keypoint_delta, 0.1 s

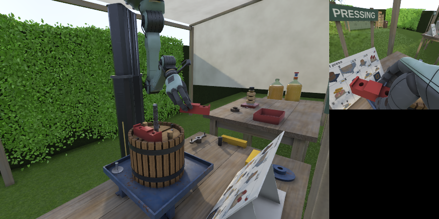R 103 173 706, 48 87 -14, -31 2 -95, 29, tips 20 32 148, 30 79 150, 8 79 149, -13 52 67. Base. Camera 519, -1 26 97, 100 3 0

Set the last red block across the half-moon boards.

R468501496492501463491500496t502518495i499491498m500491497r500500500 B500500500
